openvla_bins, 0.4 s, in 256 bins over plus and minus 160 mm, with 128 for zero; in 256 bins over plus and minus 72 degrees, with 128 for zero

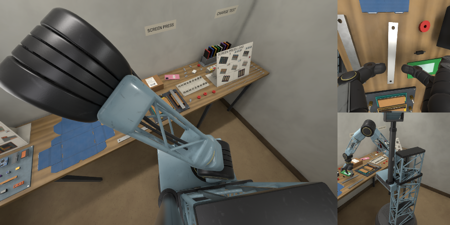R -317 26 847, -5 43 90, -40 -83 38, 37, tips 0 -31 158, 30 122 159, 0 29 161, -30 125 157. Base. Camera 805, 0 -53 -85

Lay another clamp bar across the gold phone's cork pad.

132 136 147 128 128 128 62 128 128 128 128 128 128 128 128 128 128 128 128 128 128 128
